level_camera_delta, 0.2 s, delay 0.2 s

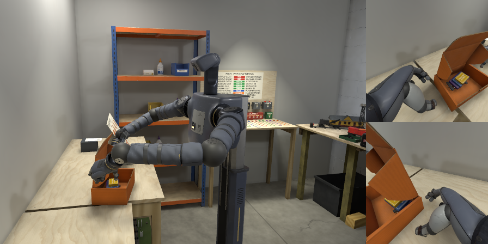R -386 536 1399, 32 75 -58, -88 0 -48, 80, tips 15 -1 125, 24 94 125, 6 94 126, -10 40 66, -22 39 60. L -301 439 1031, 4 82 58, 99 3 -11, 54, tips 15 -12 124, 24 -81 125, 7 -81 125, -10 -41 66, -21 -39 60. Base. Camera 607, 0 20 98, 100 -1 0

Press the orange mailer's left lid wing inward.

R499501501500500500500t500500500i500500500m500500500r500500499l500500500 L424508554536491495499t500500500i499501500m500500500r500500499l500500500 B500500500
